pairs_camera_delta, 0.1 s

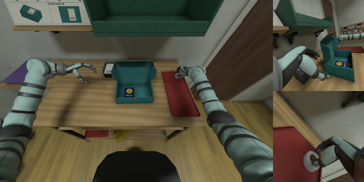R 342 -143 744, -1 32 95, -4 -95 32, 28, tips 13 19 105, 18 60 105, 4 60 105. L -254 -83 507, 66 55 50, -57 81 -14, 59, tips 13 -4 105, 18 -75 105, 3 -75 105. Base. Head 0 43. Camera 1314, 0 -60 -80

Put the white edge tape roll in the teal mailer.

R: position x=+0 y=+2 z=+2 rotation rx=-6.5 ry=+0.4 rz=-0.3 thumb thumb_x=+0 thumb_y=+0 thumb_z=+0 middle middle_x=+0 middle_y=+0 middle_z=+0 | L: position x=+0 y=+0 z=+0 rotation rx=-0.1 ry=+0.0 rz=+0.0 thumb thumb_x=+0 thumb_y=+0 thumb_z=+0 index index_x=+0 index_y=-1 index_z=+0 middle middle_x=+0 middle_y=-1 middle_z=+0
